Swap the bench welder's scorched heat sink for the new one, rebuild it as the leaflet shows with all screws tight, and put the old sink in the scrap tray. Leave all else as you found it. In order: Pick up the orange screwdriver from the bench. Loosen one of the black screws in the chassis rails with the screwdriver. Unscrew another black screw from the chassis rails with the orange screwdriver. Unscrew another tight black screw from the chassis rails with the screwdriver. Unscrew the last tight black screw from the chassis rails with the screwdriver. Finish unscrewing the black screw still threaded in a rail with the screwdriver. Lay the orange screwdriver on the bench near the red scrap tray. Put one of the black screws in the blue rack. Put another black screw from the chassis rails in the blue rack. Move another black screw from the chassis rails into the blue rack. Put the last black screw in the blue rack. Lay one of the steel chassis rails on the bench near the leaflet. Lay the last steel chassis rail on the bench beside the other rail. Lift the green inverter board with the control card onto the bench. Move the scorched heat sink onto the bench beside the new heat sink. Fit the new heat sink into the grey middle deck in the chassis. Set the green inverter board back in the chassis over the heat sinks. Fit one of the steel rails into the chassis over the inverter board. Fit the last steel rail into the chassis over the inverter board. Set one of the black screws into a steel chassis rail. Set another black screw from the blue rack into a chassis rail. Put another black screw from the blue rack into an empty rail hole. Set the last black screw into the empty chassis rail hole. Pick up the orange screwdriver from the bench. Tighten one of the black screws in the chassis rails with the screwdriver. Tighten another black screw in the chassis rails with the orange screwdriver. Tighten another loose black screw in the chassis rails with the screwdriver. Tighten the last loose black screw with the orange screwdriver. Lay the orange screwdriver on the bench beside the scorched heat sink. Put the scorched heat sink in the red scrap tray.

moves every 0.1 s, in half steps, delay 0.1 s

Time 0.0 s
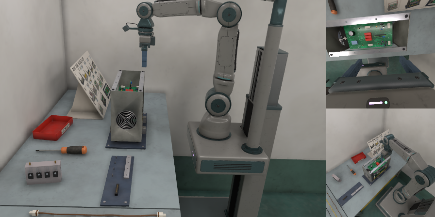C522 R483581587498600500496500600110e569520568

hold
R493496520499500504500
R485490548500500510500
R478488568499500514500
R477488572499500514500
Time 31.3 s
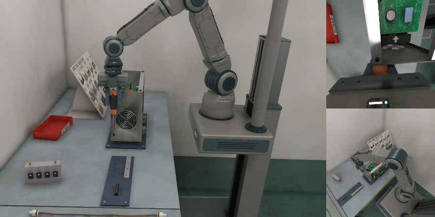C522 R456611528500600502600500504032e528506549

R499500512
R499500512
hold
hold
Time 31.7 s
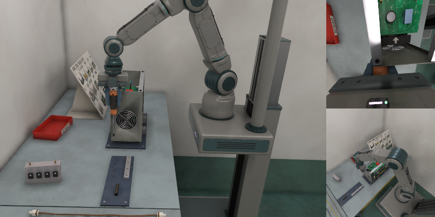C522 R456611529500600501600500504032e528506550

hold
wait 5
R499500504501500498490
hold
hold
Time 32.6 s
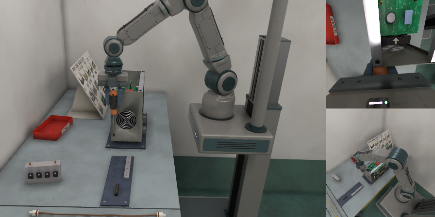C522 R456611529501600502600499504032e528506550

R500500503
R500494497
R498488489
R499486482
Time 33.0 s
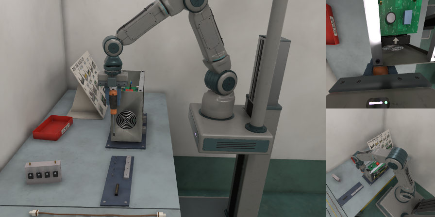C522 R456609528500600502600500504031e528506549

R501484481500502500500
R504462491500514500500
R503438500499528502500
R502430501499534502500
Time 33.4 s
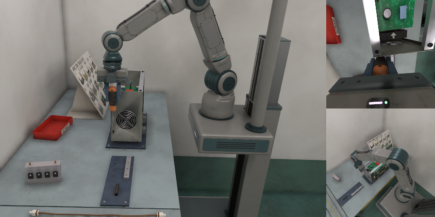C522 R456599526500600502600500490031e532504550

R499432502500534500500
R497432500501534498500
R499430502501534498500
R498430503500534500500
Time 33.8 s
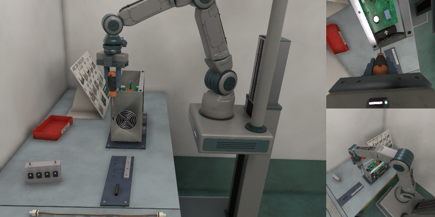C522 R456586526501600502595500468031e536502551

R496434502500534500500
R496436499500534500500
R497436498500534500500
R500434497500534500500
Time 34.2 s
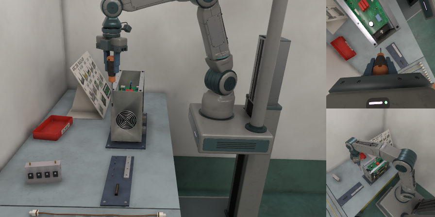C522 R455572526501600501583500445031e538501551

R500436500500534500500
R499446509500530500500
R499458519500526500500
R495462524500522500500
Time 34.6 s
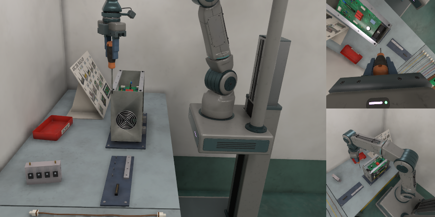C522 R455559528502600501567500426031e540501552

R496466522500522500500
R499482522500518500500
R501496523500514500500
R499502524500512500500
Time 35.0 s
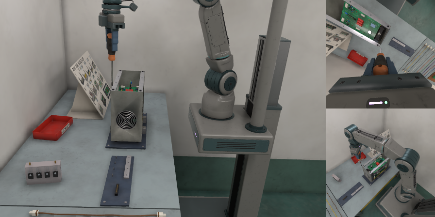C522 R454556532502600501558500418031e540500553

R499502522500510500500
R501502513
hold
hold
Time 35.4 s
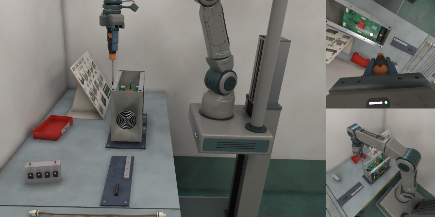C522 R454556535502600501554500416031e541500554

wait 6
R500504503
R500510503
R500512503
R500512503
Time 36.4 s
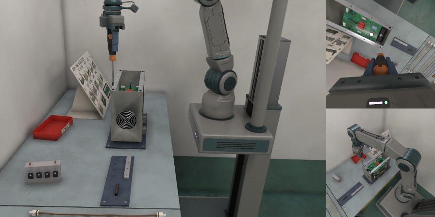C522 R454558536502600501554500416031e541500554

hold
R499502502
hold
hold
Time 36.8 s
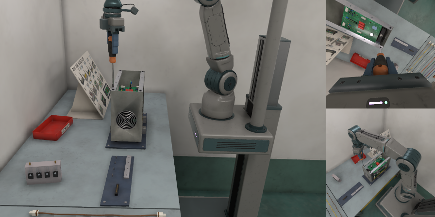C522 R454559536502600501554500416031e541500554

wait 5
R500502500
R502506501
R503508500
R501506498
R500506500
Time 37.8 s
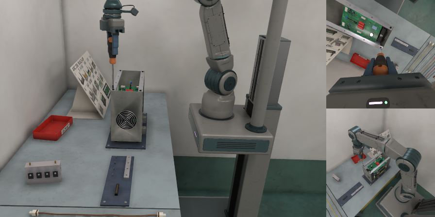C522 R454560536502600501554500416031e541500554

R502506501
R502504501500502500500
hold
hold
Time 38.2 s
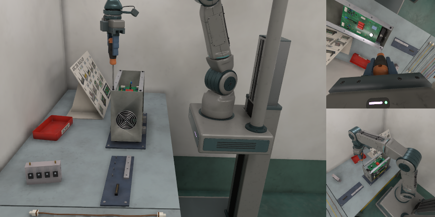C522 R455561536501600501554500416031e541500554

hold
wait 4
R500504500500484500500
R498504499500470500500
R498506499500466500500
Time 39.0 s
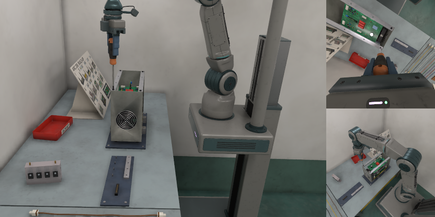C522 R455561536501600501562500422031e541500555

R498506499500468500500
R498506499500480500500
hold
hold
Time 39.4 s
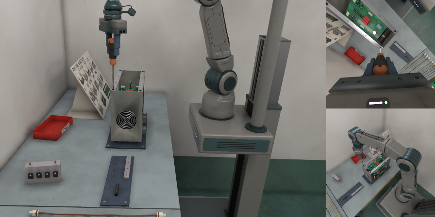C522 R454561536501600502574500432031e541500555

hold
R499506502500484500500
R499506502500470500500
R500506500500466500500
R500506500500468500500
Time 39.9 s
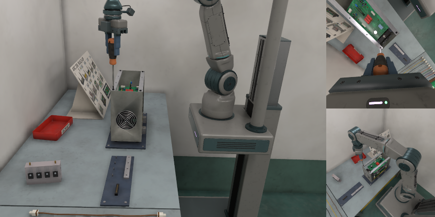C522 R454561536501600502582500443031e541500555

R500506500500480500500
hold
hold
R500506500500484500500
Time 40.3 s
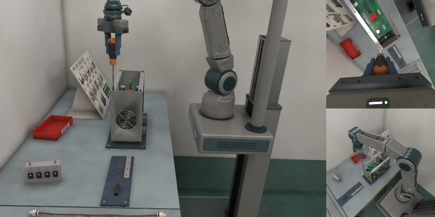C522 R455561536501600502589500454031e541500555

R500506500498470499500
R499506502498466499500
R497506500500468500500
R498506499500480500500
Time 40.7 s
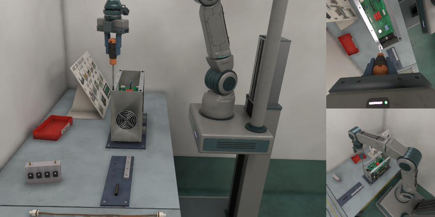C522 R455561536500600502596500472031e540500556

hold
R500506500500498500500
hold
R500506500500498500500
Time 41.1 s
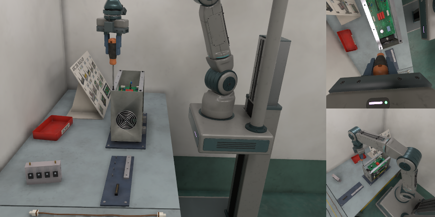C522 R455561536500600502598500478031e541500556

R500506500500486500500
R500506500500472500500
R500506500500466500500
R500506500500468497500
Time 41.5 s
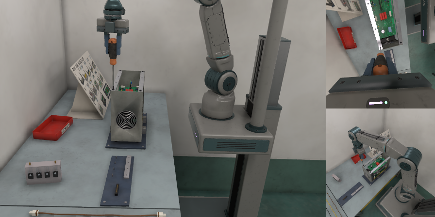C522 R455561536499600502600501495031e541500556

R500504500500480497500
hold
R502504501500498500500
hold
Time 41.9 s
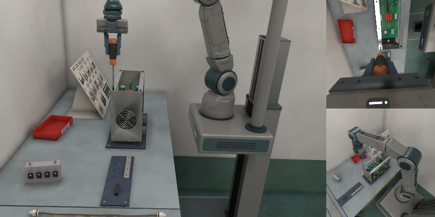C522 R455561536500600502600500504031e541500556

hold
R500504500501486498500
R500504500501472498500
R500504500501466498500
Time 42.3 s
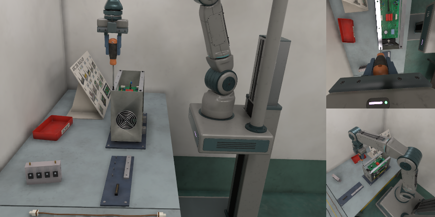C522 R455561536499600502599500512031e541500557

R502504501500468500500
R500504503498480499500
hold
R500504500501498498500
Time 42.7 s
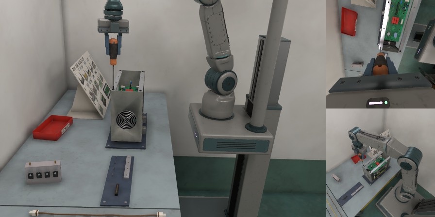C522 R455561536499600501596501530031e541500557

hold
R500504500501498498500
R500504500501486498500
R502504501501472498500
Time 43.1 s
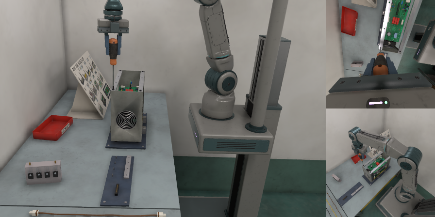C522 R455561536499600502595500532031e540500557

R502504501500466500500
R502502501500468500500
R500502500501480498500
hold
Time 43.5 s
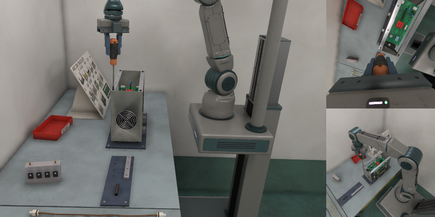C522 R455561536498600502585501552031e541500557

hold
hold
R500504500500484497500
R500504500500470497500
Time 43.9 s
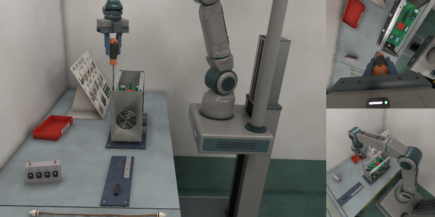C522 R455561536498600502584500555031e540500557

R500504500500466500500
R500504500500468500500
R500504500500480500500
hold
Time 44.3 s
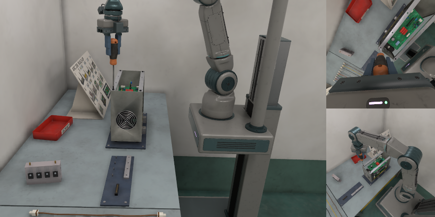C522 R455561536498600501569500573031e540500558

hold
R500504500501464498500
R500504500501426498500
R500504500498414499500
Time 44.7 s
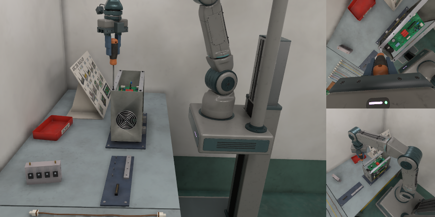C522 R455561535498600502553500585031e540500558

R502506501498414499500
R500506500501412498500
R501506498501412498500
R500506500501412498500
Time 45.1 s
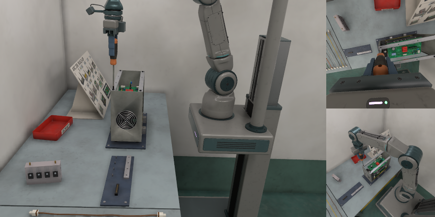C522 R455561536497600500491500600031e540500559

R502504501500418500500
R502504501500448500500
hold
hold
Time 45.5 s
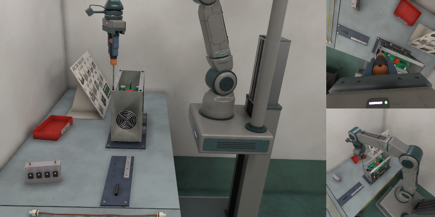C522 R455561536497600499447500584031e540499560

hold
R500504500501464498500
R500504500501428498500
R500504500500414497500
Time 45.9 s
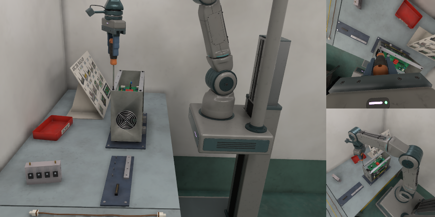C522 R455561536498600499432499573031e540500560

R502504501500412497500
R502504501501412498500
R500504500500412500500
R500504500501412498500
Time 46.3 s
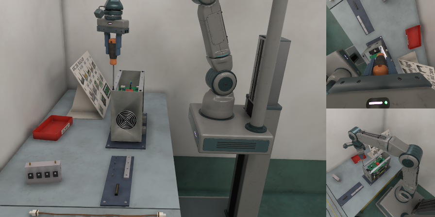C522 R455561536499600498401499517031e539500562

R500506500501418498500
R500506500500450500500
R500506500500482500500
hold
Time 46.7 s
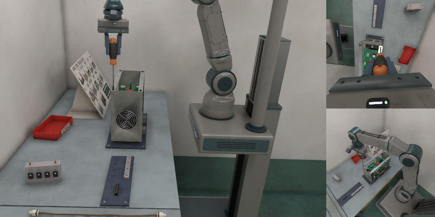C522 R455561536500600498404499471031e539500562

hold
R499506502498464499500
R499504502498426499500
R499504502500414500500
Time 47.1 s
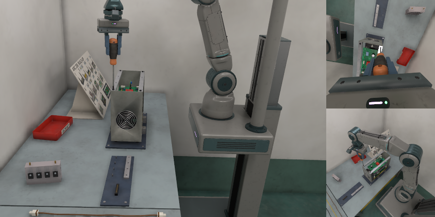C522 R455561536501600498412500453031e539500563

R498504499500414500500
R498504499500412500500
R498504499500412500500
R500504500500412500500
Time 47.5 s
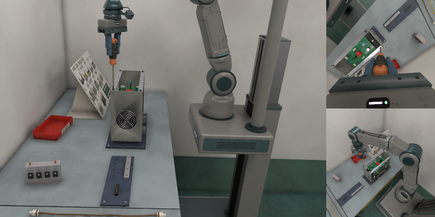C522 R455561536502600500458500409031e538500564

R500504500499418502500
R499504502498448499500
hold
hold
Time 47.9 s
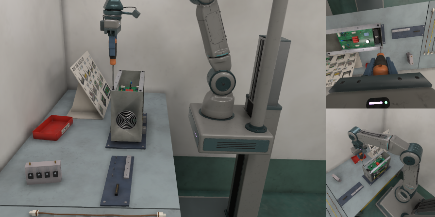C522 R454561536502600500504500400031e538500565

hold
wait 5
R498498499
R498490499
R500484500499500502500
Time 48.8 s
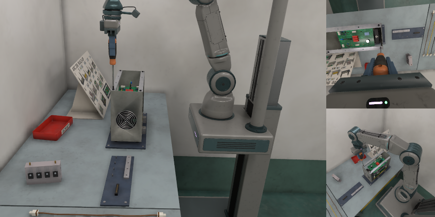C522 R454560536503600500504500400031e537500565

R503482500
R503482500
R500484500500508500500
R500492500500542500500
